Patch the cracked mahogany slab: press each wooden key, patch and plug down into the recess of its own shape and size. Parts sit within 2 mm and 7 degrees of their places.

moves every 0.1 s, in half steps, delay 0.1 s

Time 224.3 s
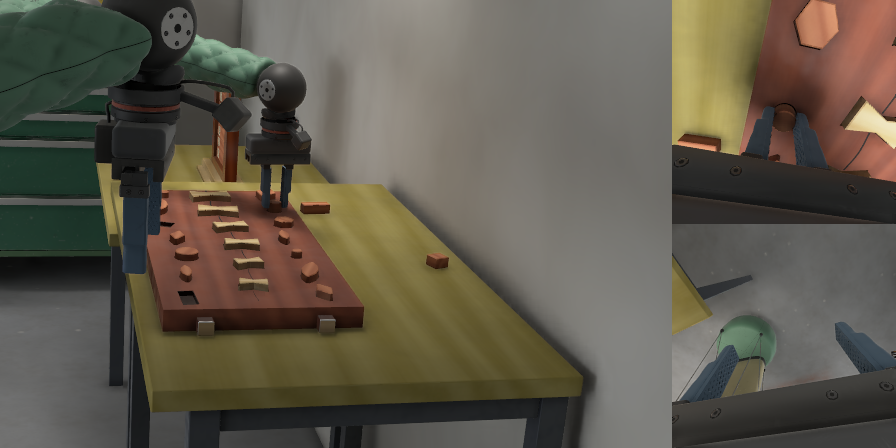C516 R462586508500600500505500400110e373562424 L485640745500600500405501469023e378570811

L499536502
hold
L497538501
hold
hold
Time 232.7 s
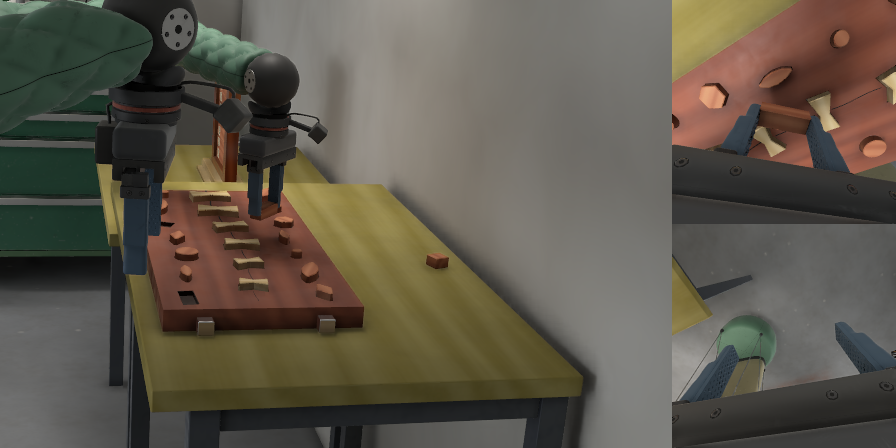C516 R462586507500600500505500400110e373562424 L481629697500600501457501410052e407570801

L465498388497470501500
L465498388498470499500e587512444
L467498389500468500500e592510435
L465498388500468500500e595510428
L465500388499468502500e593514422
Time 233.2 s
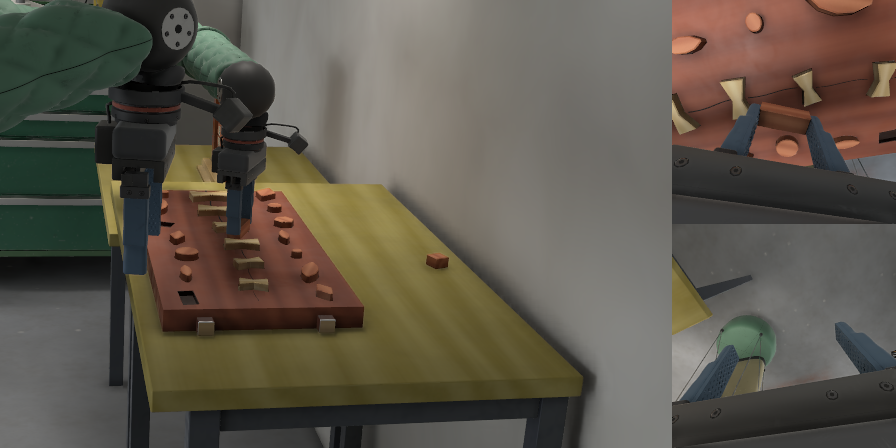C516 R462586507500600500505500400110e373561424 L473629668500600501483501401052e428572788

L465502392498470499500e588514419
L466500391498470499500e589514410
L466502391498470499500e585514408
L467502393499470502500
L470506407500470500500
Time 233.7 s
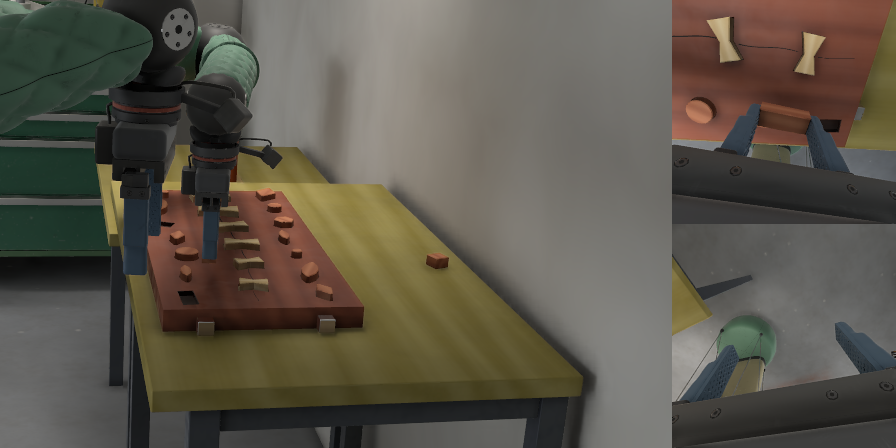C516 R462586507500600500505500400110e373562424 L465630639500600500510500400052e451575767

L478506430498474499500
L485506454498480499500
L490506473498486499500
L493502489
hold
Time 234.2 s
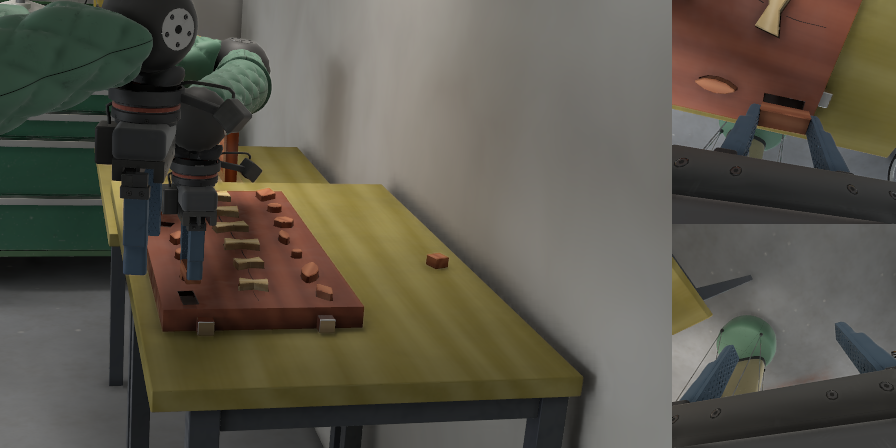C516 R462586507500600500505500400110e373562424 L461632625500600500528500404052e462579751

hold
hold
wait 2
L500498504
hold
hold
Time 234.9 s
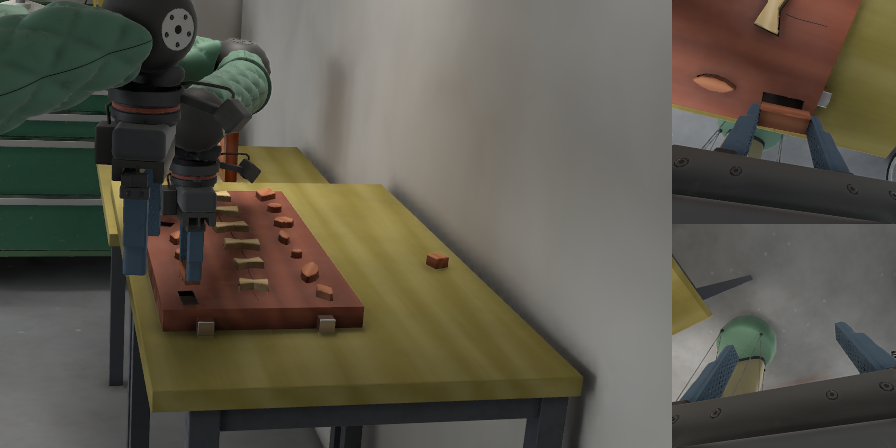C516 R462586507500600500505500400110e373562424 L461632625500600500528500404052e463579751

hold
L496510502500498500500
L496524502
L498530503
L498526503
L498520503500500500500
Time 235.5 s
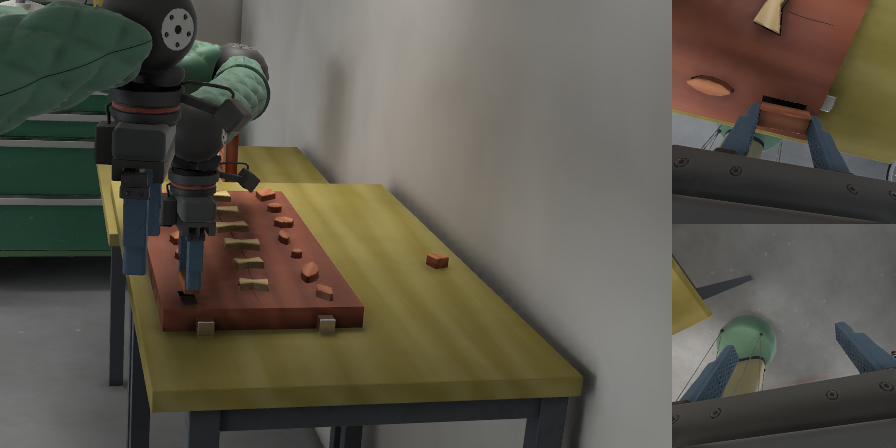C516 R462586507500600500505500400110e373562424 L461636625500600500529500404052e462582751

L497520501
L497524501
L499530502e500514496
L499534502
L499536502
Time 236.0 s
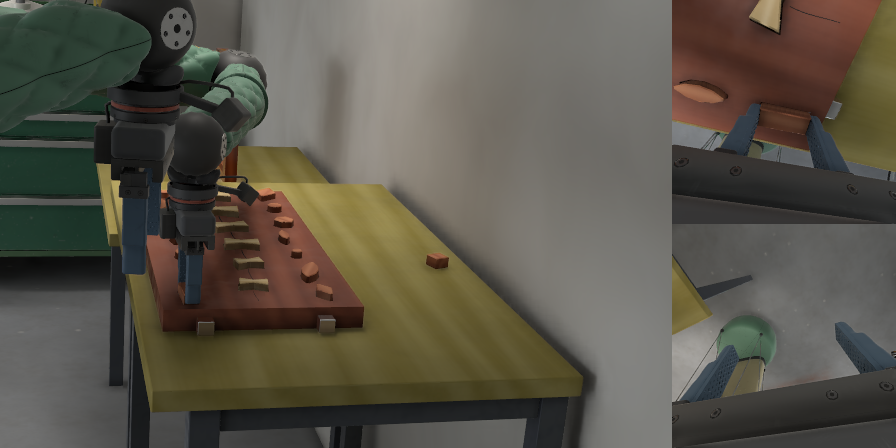C516 R462586507500600500505500400110e373562424 L461641625500600500529500404052e462584751

L499536502
hold
hold
hold
L499516502
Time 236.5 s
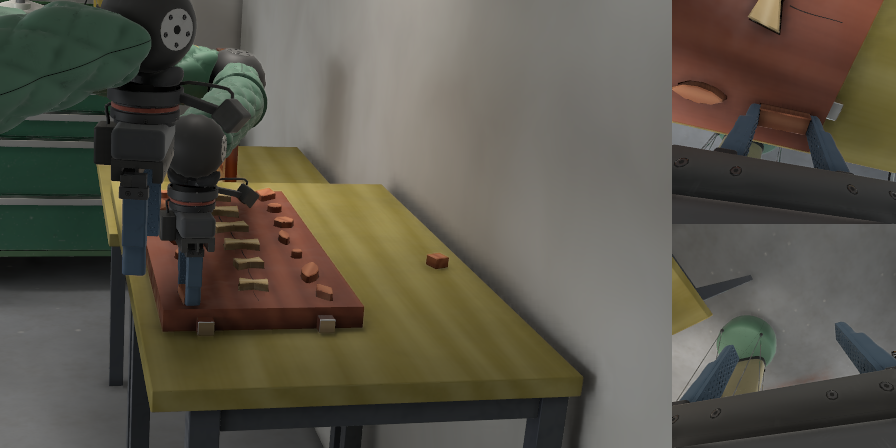C516 R462586507500600500505500400110e374562424 L461641625500600500529500404052e462584751

L499500502
L499496502
L499494502
hold
hold
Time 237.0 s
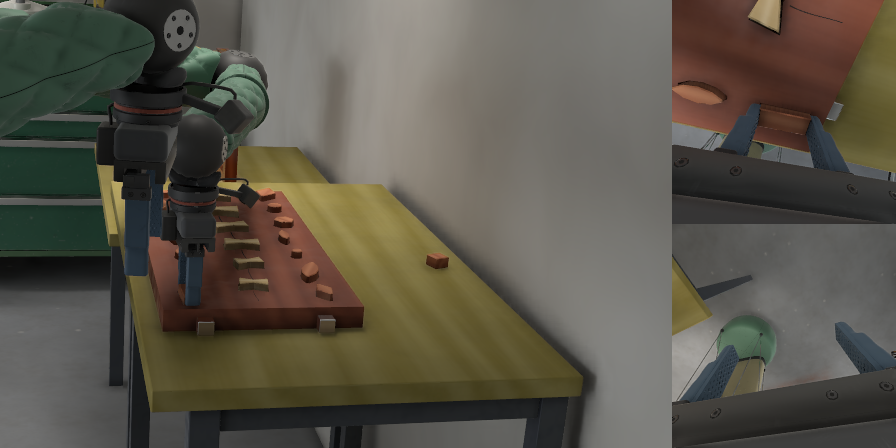C516 R463586507500600500505500400110e373562424 L461641625500600500529500404052e462584751

L499498502
L499500502500500500513
hold
hold
hold
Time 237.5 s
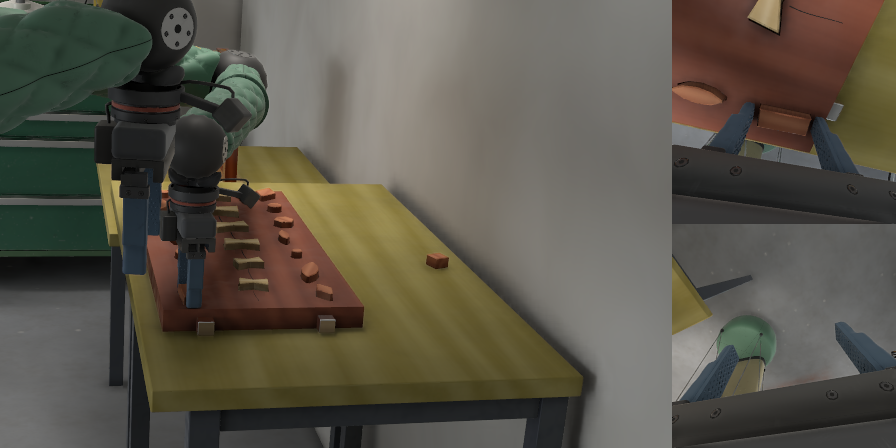C516 R462586507500600500505500400110e373562424 L461642625500600500529500404065e462584751

hold
L497490501
L497482501
L499470502500508500500
L503462506499518502482
L519460520499530502500
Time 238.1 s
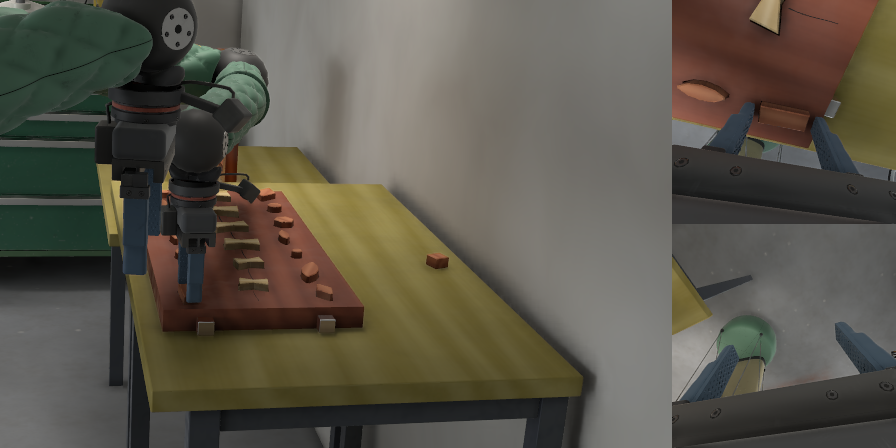C516 R462586507500600500505500400110e373562424 L461639625500600500527500404065e462583751

L534468533498536503500
L543480541500540504500e482478531
L545492542500540504500
L549496544501540503500
L549498544501540503500
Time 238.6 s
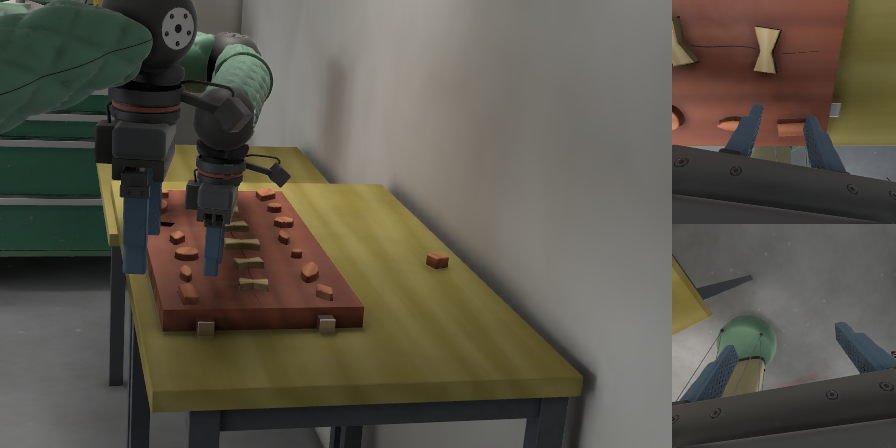C516 R462586507500600500505500400110e373562424 L469632633496600500496500400047e458577758

L549498544501540503500
L549498544501540503500
L549498544502540504500
L547498543502540504500
L547498543502540504500
